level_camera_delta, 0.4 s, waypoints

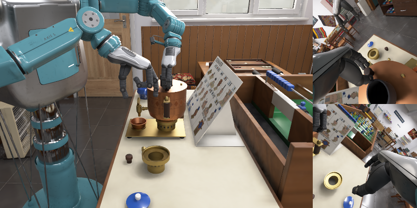R -48 240 633, 8 100 0, 99 -8 -9, 47, tips 15 4 124, 15 89 125, 6 44 74. L 38 295 877, 0 100 2, 11 -2 99, 26, tips 15 -26 124, 24 -68 125, 7 -68 125. Base. Camera 529, 0 40 92, 100 1 0

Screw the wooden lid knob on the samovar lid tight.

R500500500500500500501t500500500i500500500m500500500 L499500501499448500501t501501500i500500500m500500500 B500500500
